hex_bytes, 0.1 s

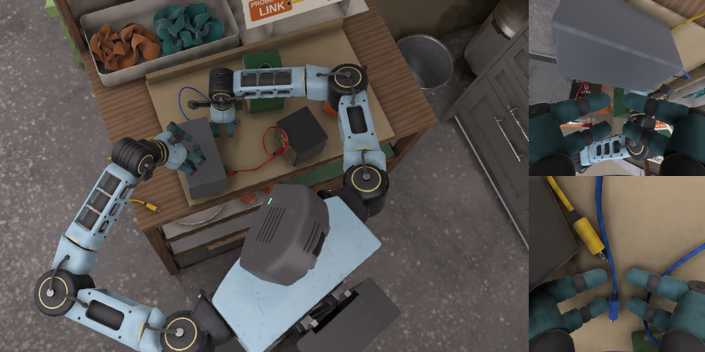R -24 1400 644, 0 100 1, -5 -1 100, 18, tips 19 -17 109, 19 17 109, -19 19 109, -19 -17 109. L -94 1223 494, 48 76 43, -66 0 75, 12, tips 19 14 109, 19 -14 109, -19 -14 109, -19 14 109. Base. Camera 2285, 6 94 33, 100 -7 0

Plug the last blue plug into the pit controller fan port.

800800800800800800EA6800800800800800800800800800800800800800800800800800800E39800800800800800800800800800800800800800800800
